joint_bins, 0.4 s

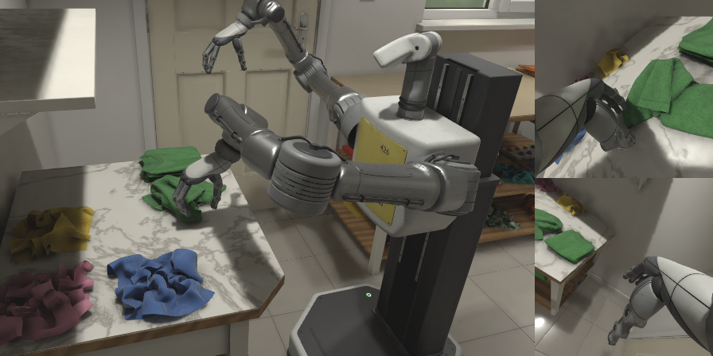R joints -18 86 68 119 99 -102 24, 373 -569 1024, 0 0 -100, 100 0 0, 104, tips 9 -10 133, 25 112 135, 7 113 135, -11 113 131. L joints 101 36 -76 101 -112 85 -91, 567 -53 841, 0 0 -100, -100 0 0, 51, tips 13 -17 134, 25 -85 135, 6 -85 135, -11 -85 131. Torso joints 476. Base. Camera 742 901 1457, -30 -82 -49, -95 31 5

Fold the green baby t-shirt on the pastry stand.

128 128 128 128 128 128 128 255 128 128 128 128 128 128 128 128 128 128 128 128 125 127 126 128 124 126 130 126 128 128 128 128 128 128 128 128 128 128 128 128 128 128 128 128
